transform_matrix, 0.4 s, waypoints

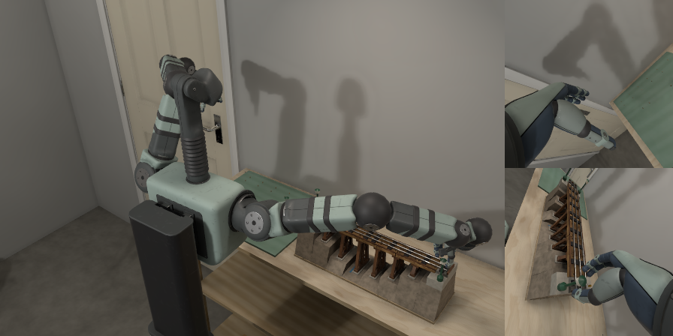R 386 -611 1079, 1 0 -100, 68 73 1, 34, tips 12 16 105, 20 62 106, 6 63 106, -9 34 55. L 482 325 1309, 0 0 -100, -100 0 0, 81, tips 13 10 103, 18 -89 104, 3 -89 105, -11 -90 102. Base. Camera -789 -888 2092, 66 54 -52, 60 -80 -6
right matrix: -0.730 0.683 0.008 0.386 0.683 0.730 0.004 -0.611 -0.003 0.009 -1.000 1.079; gripper: 0.034; thumb: 0.012 0.016 0.105; index: 0.020 0.062 0.106; middle: 0.006 0.063 0.106; ring: -0.009 0.034 0.055
left matrix: 0.000 -1.000 -0.001 0.482 -1.000 0.000 0.001 0.325 -0.001 0.001 -1.000 1.309; gripper: 0.081; thumb: 0.013 0.010 0.103; index: 0.018 -0.089 0.104; middle: 0.003 -0.089 0.105; ring: -0.011 -0.090 0.102
base: 0.000 0.000 0.000

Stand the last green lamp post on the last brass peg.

right matrix: -0.733 0.680 0.005 0.408 0.680 0.733 0.002 -0.556 -0.002 0.005 -1.000 1.114; index: 0.019 0.062 0.106
left matrix: 0.000 -1.000 -0.001 0.482 -1.000 0.000 0.000 0.326 0.000 0.001 -1.000 1.309
